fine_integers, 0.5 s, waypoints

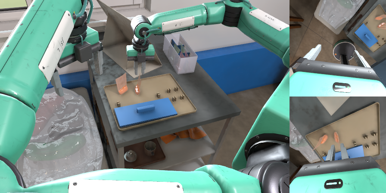R 667 -105 920, 0 0 -100, -64 -77 0, 19. L 538 268 1159, 0 0 -100, 0 -100 0, 110. Base. Camera 128 510 1530, 46 -57 -68, -75 -66 5
66683,-10457,92010,-29499,10752,-69,1899,53826,26795,115913,-31415,-9,33,11000,0,0,0

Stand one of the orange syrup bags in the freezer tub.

66744,-10508,85897,-29481,10874,-3,1299,53837,26761,115911,-31406,-8,22,11000,4,7,-2
